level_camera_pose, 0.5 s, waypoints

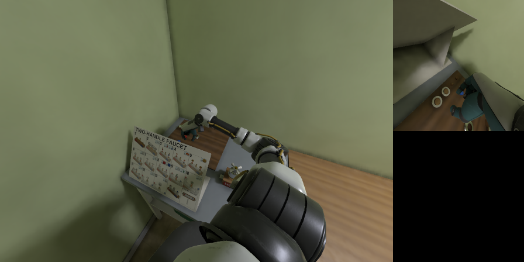R -48 558 552, 0 100 1, -98 -1 21, 17, tips 15 24 124, 15 69 125, 6 43 74, -10 41 66, -22 39 59. Base. Head -48 42. Camera 690, 0 67 74, 100 0 0
R488640388500600501402499521017t500500500i500500500m500500500r500500500l500500500 B500500500 E500500

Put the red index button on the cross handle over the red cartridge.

R486641390500600501402500521017r500500499 B542481572 E501500
